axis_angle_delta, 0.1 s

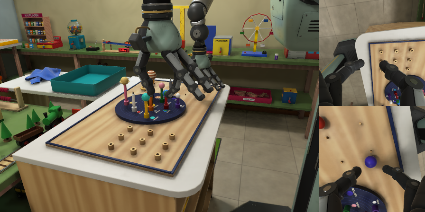R 373 -213 67, -3 1 -100, -91 41 4, 39, tips 0 -29 145, 23 102 129, 0 28 146, -23 102 129. L 407 360 252, 0 0 -100, 96 -28 0, 27, tips 0 23 145, 23 -103 129, 0 -22 146, -23 -103 129. Base. Camera 276 857 435, 24 -89 -40, -97 -25 -3

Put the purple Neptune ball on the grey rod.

right position: 0.1 0.0 -0.4; gripper: 3.9; thumb: 0.0 0.0 0.0; index: 0.0 0.0 0.1; middle: 0.0 0.0 0.0; ring: 0.0 -0.1 0.1
left position: 0.0 0.0 0.0; gripper: 2.8; thumb: 0.0 0.0 0.0; index: 0.0 0.0 0.0; middle: 0.0 0.0 0.0; ring: 0.0 0.0 0.0
base: 0.0 0.0 0.0
